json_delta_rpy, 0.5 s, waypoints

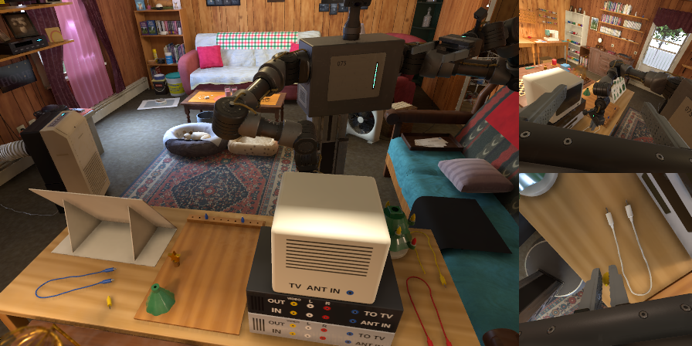R 413 -247 903, 11 10 -99, 70 -72 1, 12. L 382 98 1391, 12 -98 -14, -99 -12 0, 110. Camera 1217 -547 1600, -83 13 -54, 17 98 -3

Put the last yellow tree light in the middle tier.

{"right": {"position": {"x": 64.1, "y": 166.0, "z": 15.9}, "rotation": {"roll": 0.2, "pitch": 0.0, "yaw": 26.0}, "grip": 0.07}, "left": {"position": {"x": -0.2, "y": 0.1, "z": 0.1}, "rotation": {"roll": 0.0, "pitch": 0.0, "yaw": 0.1}}}
